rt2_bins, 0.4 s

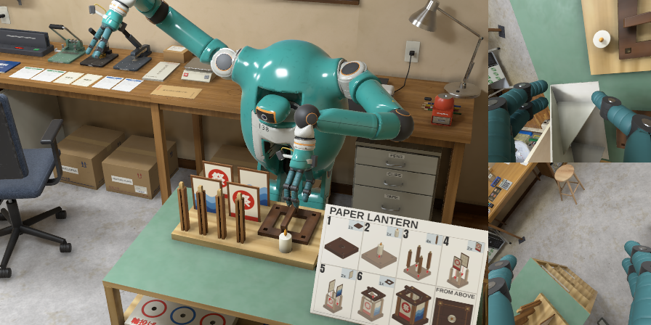R 405 -522 525, 59 -29 -75, -68 -68 -28, 126, tips 0 -75 146, 12 74 147, -12 74 147. L 554 229 238, 33 3 -94, -93 20 -32, 53, tips 0 36 145, 12 -34 146, -12 -34 146. Base. Camera 1931 698 1221, -78 -36 -51, -40 91 -3

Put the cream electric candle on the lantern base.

0 128 128 128 128 128 128 0 128 128 128 128 128 128 128 128 128 115 102 83 170 156 108 147 128 128 128 128 128 128 128 128 128 128 128 128
